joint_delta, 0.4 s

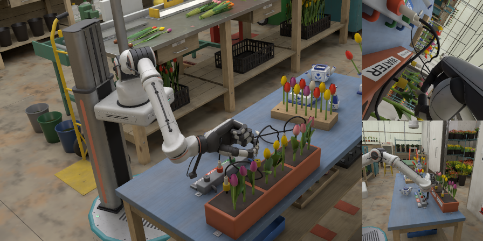R joints 45 62 63 -61 -102 3, 789 -330 178, 99 9 -14, -9 100 2, 0, tips 24 53 153, 26 78 156, 9 64 89, -14 61 80, -31 59 72. Torso joints 517. Base. Camera 1178 -1551 997, -43 77 -47, 89 44 -11

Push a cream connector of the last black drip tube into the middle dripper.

R501538484548468501501t506527485i506475484m500499501r500500500l501500500 B500500500
